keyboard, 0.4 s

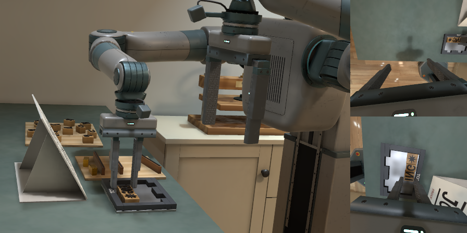R -87 432 1262, 0 100 0, -95 0 -31, 38. L 115 206 954, 0 100 0, -47 0 88, 128. Base. Camera 467, 2 20 98, 100 -9 0

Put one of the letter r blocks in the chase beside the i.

R> a3 r21 w7
